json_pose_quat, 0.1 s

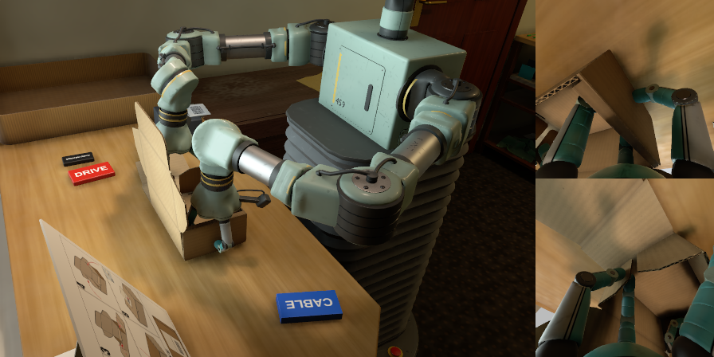R 524 -99 888, 11 0 -99, -35 94 -4, 69, tips 0 -7 144, 98 57 126, 1 7 141. L 499 105 863, 0 -7 -100, -1 100 -7, 6, tips 0 20 134, -2 0 131, -11 -4 130. Base. Camera 773 750 1482, -43 -71 -55, -88 48 6
{"right": {"position": [0.524, -0.099, 0.888], "rotation": [0.053, -0.179, 0.982, -0.009], "gripper": 0.069, "thumb": [0.000, -0.007, 0.144], "index": [0.098, 0.057, 0.126], "middle": [0.001, 0.007, 0.141]}, "left": {"position": [0.499, 0.105, 0.863], "rotation": [0.001, -0.007, 0.999, -0.035], "gripper": 0.006, "thumb": [0.000, 0.020, 0.134], "index": [-0.002, 0.000, 0.131], "middle": [-0.011, -0.004, 0.130]}, "base": [0.000, 0.000, 0.000]}

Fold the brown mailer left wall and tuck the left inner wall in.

{"right": {"rotation": [0.054, -0.179, 0.982, -0.009], "gripper": 0.070, "thumb": [0.000, 0.008, 0.133], "middle": [0.006, -0.005, 0.135]}, "left": {"position": [0.499, 0.106, 0.861], "rotation": [0.003, -0.007, 1.000, -0.020], "gripper": 0.000, "thumb": [0.000, 0.018, 0.130], "index": [0.008, -0.005, 0.129], "middle": [-0.012, -0.007, 0.128]}}
